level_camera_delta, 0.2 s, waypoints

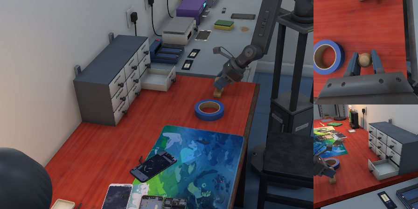R 189 800 1327, -66 74 13, 19 0 98, 30. Camera 855, -4 56 83, 100 8 0

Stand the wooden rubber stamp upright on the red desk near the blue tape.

R500502500500500500516
